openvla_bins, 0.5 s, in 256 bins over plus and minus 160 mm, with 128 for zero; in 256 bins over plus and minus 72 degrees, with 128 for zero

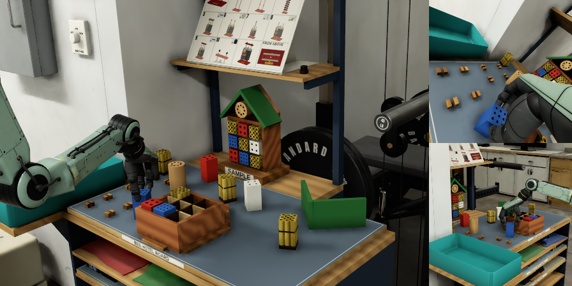R -217 142 1729, 6 95 32, 23 -32 92, 40, tips 20 25 149, 30 84 150, 8 84 150, -13 48 77. Base. Camera 1473, -6 -95 -32

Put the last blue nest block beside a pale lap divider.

128 124 126 128 127 128 54 128 129 127 128 126 128 128 127 128 128 129 124 128 128 128
